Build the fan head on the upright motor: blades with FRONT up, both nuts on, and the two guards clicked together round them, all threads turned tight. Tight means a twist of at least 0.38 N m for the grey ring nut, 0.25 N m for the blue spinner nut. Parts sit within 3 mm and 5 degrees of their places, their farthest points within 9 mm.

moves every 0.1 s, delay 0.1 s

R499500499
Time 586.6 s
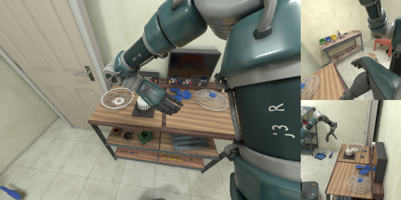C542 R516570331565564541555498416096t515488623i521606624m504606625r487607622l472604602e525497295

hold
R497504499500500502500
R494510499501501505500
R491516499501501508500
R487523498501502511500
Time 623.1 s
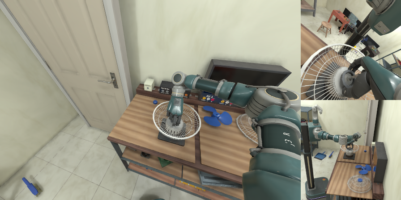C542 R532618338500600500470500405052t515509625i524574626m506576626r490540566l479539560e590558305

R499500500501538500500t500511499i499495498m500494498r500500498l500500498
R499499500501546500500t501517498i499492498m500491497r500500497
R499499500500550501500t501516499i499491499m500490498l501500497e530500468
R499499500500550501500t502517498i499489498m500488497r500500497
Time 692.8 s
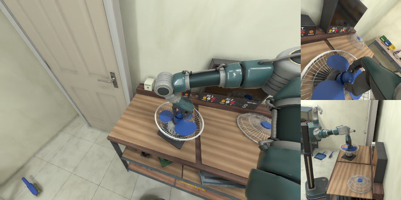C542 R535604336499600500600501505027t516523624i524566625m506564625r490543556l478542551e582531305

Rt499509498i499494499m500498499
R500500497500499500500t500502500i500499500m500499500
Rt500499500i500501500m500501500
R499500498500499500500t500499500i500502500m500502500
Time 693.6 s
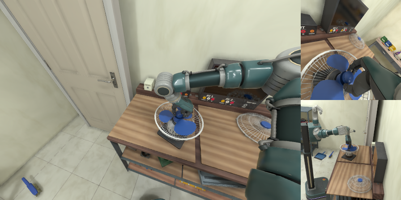C542 R535604336499600499599501511036t516519625i524571625m506569625r490542556l478542551e582531305

R499498499501469500500t499497500r500497505l501498506
R499499499501457500500r500499506l500499504e525501481
R499499499501449500500i499501500l500500503
R498499500500447500500r500501503l500500502e538511468
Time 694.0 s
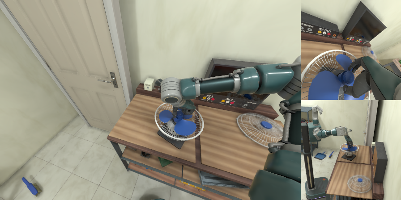C542 R535604337500600499575501566047t515516625i524577625m506577625r490540563l478540557e592532297

R498499499500446500500r500500502
R498499499501446500500r500500502e546534456
R499499499501448500500l501500501
R499499499501450500500r500500501
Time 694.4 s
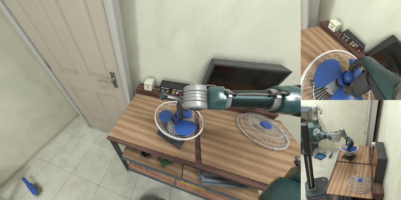C542 R534604337501600499505501600047t515516625i523577625m506578625r490540565l478540558e609543281

R498499499501453501500
R499499499500456501500l500499501
R499499499500459501500
R499499499500460501500
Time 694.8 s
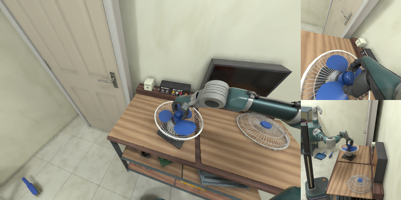C542 R533603337501600499442501581047t515516625i523577625m506578625r490540566l479539559e615551270

R499499499500461501500
R499499499501461501500
R499499499501458500500
R499499498500455499500e490492521
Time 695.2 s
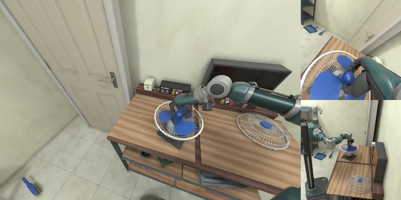C542 R533603337500600500406500534047t515516625i523577625m506578625r490540566l479539560e614551273

R498499498500452500500
R499499498500449500500
R499499498500447500500e476494537
R499499498501446500500
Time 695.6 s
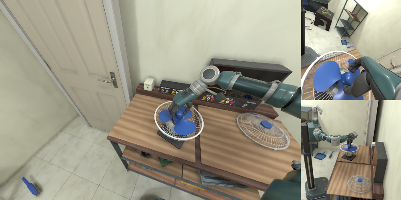C542 R534603336500600500408500460047t515516625i523577625m506578625r490540566l479539560e605548287

R499499497501446500500e469492536
R500500497500446500500
R500499498500446499500e468495530
R500499499500446499500
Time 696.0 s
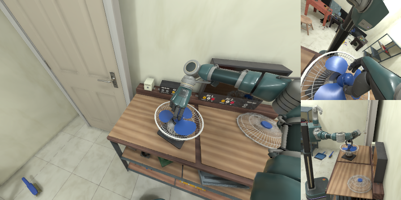C542 R534603336499600500466499406047t515516625i523577625m506578625r490540566l479539560e592545301

R500499499501449499500t500505500i500496500m500496500e474495520
R500500499501458499500i500495500m500495500
R500499498501470499500t500505500i500495500e486492508
R500499499500485499500t499500500i500495500m500495500
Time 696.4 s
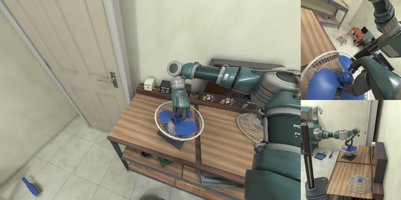C542 R534603336499600500528500404039t516519625i523573625m506573625r490540566l479539560e584543307

R500499499i500495500m500495500
Ri500495500
Ri500495500m500495500
Ri500495500m500495500
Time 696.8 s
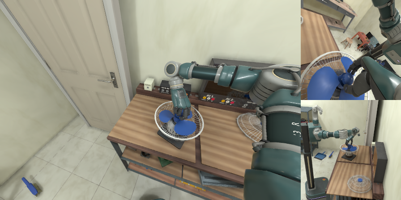C542 R535602336500600499531500405034t515518625i523566625m506568625r490540566l479539560e583542307

R499500498500505500500i500495500e500496499
R498500498500517500500i500499500m500495500e504495496
R498499499501530500500i500501500m500495500
R499499499501543500500m500495500
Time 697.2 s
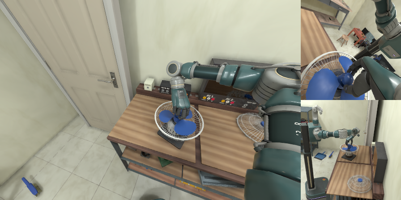C542 R534603336500600500507500400031t514518625i524564626m506562626r490540566l479539560e586541306

R499500499500550500500t501505499i500498499m500499499
R500500499499552500500t502511498i500495499m500497498r500500499l500500499
R499500500500553500500t502516497i499492498m500494497r500500497l501500497e531506471
R498499500501553500500t502516497i499493498m500491496
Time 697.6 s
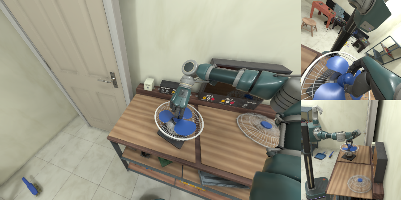C542 R534603336501600499436500423027t515521624i524562625m506564626r490540565l479539558e597544296

R499499499501553501500m500489496r500500497l501501497e531507464
R499499500500553501500r500500497l501501497
R500499500500552500500
R500499500501550500500r500500497l500500498e521506464
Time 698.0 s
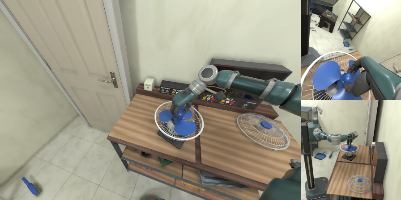C542 R533603336500600499400500492027t514522624i524562625m507565626r490540561l479540555e610548280

R500499499501548500500
R501499499501544500500t501513498i499493498r500501497l500500498
R501499499500541500500
R500499498500541500500
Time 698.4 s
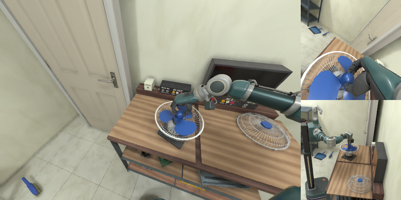C542 R534603337499600499417500555027t515523624i524563625m507565626r490541558l479540553e615550270

R500499498500541499500m499489495r500501498l500501499
R500499498500541499500e500506504
R500499498500542499500m499487495l500501499
R500500498500545499500t502512498r499501499l500501499
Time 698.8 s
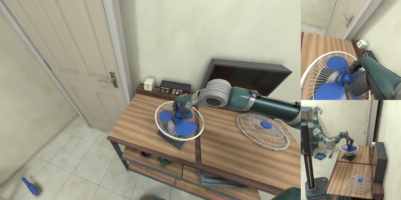C542 R534603337499600499465501594026t514523624i524563625m506565626r490542556l478541551e614551271

R500500497500548499500
R500499497500551499500
R499499497500552498500
R499499496499552498500e461480545
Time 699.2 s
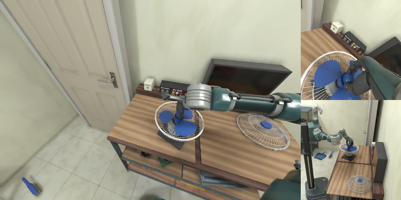C542 R534603337499600500538501593026t515523625i524563625m506565626r490542556l478542551e604545288

R499499496499553499500e460483540
R498500496499553499500t501511497m500488495r500501500e460479533
R498499496499547499500e463474523
R498499496500538499500e471479515
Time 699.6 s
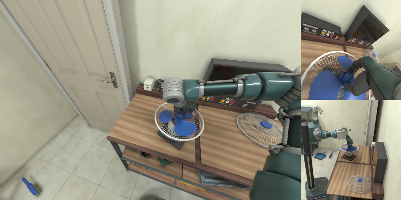C542 R535603337499600500591501541026t516523624i524563625m507565626r490543556l478542551e587535301

R497499497500525499500e482488509
R497499498499511499500
hold
hold
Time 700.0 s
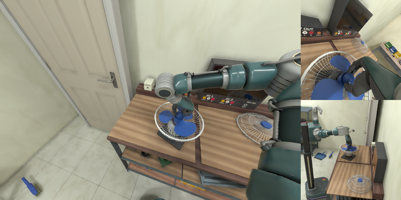C542 R535603337500600500598500519027t516522624i524563625m507565626r490543556l478542551e583532304

R497499498500499500500t500508499i499495499m499491497
Rt500502500i500498500m500497499
R497499498500498500500t500499500i500501500m500501500
Rt500499500i500501500m500501500
R498499499500498500500t500498500i500502500m500501500
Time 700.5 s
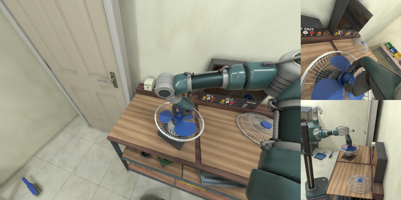C542 R535603337500600500598500520030t516521624i525565626m507567626r490543556l478542551e583532304

R498499499500496500500t500497500m500501500
R498499499500485500500t500494500i499508499m500507499r500499502l500499501
R499499499500472500500t500493500i500514499m500512498r500497503l500498504
R500499499500459500500t500496500i499512499m500511498r500497504l500499503e526502479
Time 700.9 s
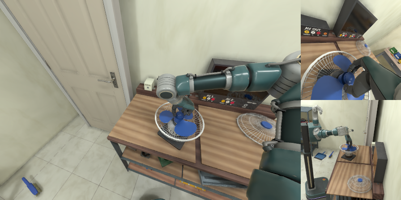C542 R535603337500600500591500541043t515516624i524573625m507574625r490542558l478541552e587532301

R499500499500450500500t499500500i500505500m500505500r500499506l501499505
R498499499501447500500t500501500m500500501r500500505
R499500499501446500500m500498501r500499503l500500503e543521458
R499500499501447500500r500500502l500500502
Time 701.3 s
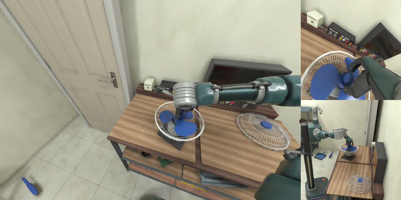C542 R534603337500600499536501593048t515515624i524578625m507579626r490540564l478540557e603537287

R498499499501448500500r500500502
R498499499500451500500
R498499499500455501500l501500501
R499500499501458501500r500500501
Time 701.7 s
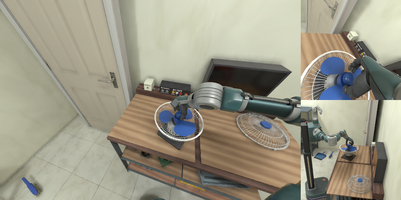C542 R533603337501600499463501593048t515515624i524578625m507578626r490540565l478540559e614548272

R499500499501459501500
R499499499500460501500l500499501
R499499499500459500500
R499500499500458500500
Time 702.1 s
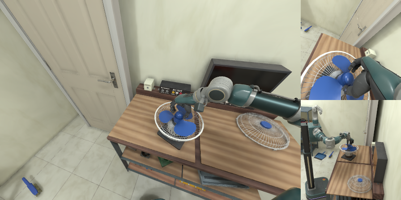C542 R533603337500600499416501555048t515515624i524578625m507578626r490540566l479539560e615551270

R499500499501457500500
R499499498501454500500
R499499497500450500500
R499500497500447500500
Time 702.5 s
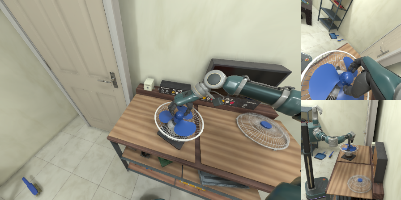C542 R534603336500600500401500489048t515515624i524578625m507578626r490540566l478539560e609549281

R499500498500446500500e473492538
R499499498500446500500
R499499498501445499500
R500500498501445499500e468495532
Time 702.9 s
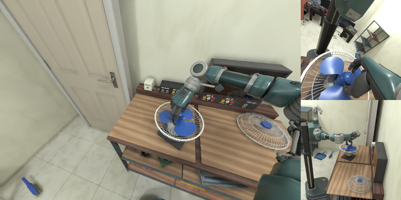C542 R534603336499600500440500420048t515515624i524578625m507578626r490540566l478539560e597547296

R500500498500446499500
R500499498500446499500e471494523
R500500499501447499500t500503500i500498500m500497500e474491518
R500499499501454499500t500505500i500495500m500494500e479484511
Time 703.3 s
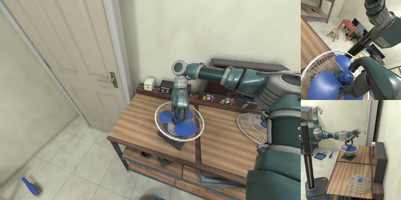C542 R534603336499600500516500401047t515516624i524578625m507578626r490540566l478539560e585544306

R500499499501465499500e485484506
R500499499501480499500t500504500i500495500m500494500
Rt500504500i500496500m500494500
Rt500504500i500496500m500494500
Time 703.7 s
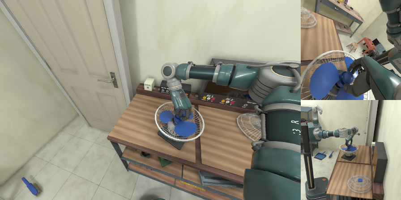C542 R535603336499600500548500412034t515521624i524571625m507570626r490540566l478539560e581540308

Rt500504500i500496500m500494500
Rt500499500i500496500m500499499
R499500499500502500500i500496500
R499500499500513500500t500502499i499500500m500498499
R499500499500526500500t500508499i499498500m500495499r500500499l500501499e507502496
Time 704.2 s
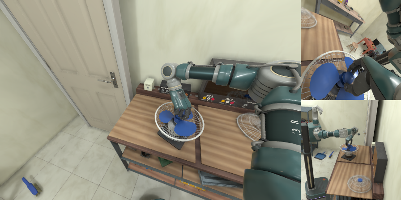C542 R534603336499600500545500411031t515521625i524567625m507568625r490540566l478539560e582540308

R499499499500538500500t501513498i499496499m499493498r500500497l501500497
R499499499500546500500t501511498l501501497e519503487
R498499498500549500500i499495499m499492498r500500497
R498499498500550500500r500500497l501500497
